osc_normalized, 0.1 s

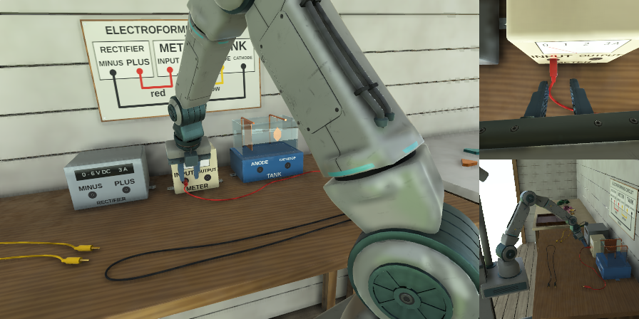R 644 65 75, 45 -7 -89, -15 -99 0, 30. Base. Camera -65 273 347, 84 -45 -31, -48 -87 -5

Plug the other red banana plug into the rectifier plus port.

[-0.056, -0.082, 0.017, -0.008, -0.003, 0.152, 0.45, 0.000, 0.000, 0.000]
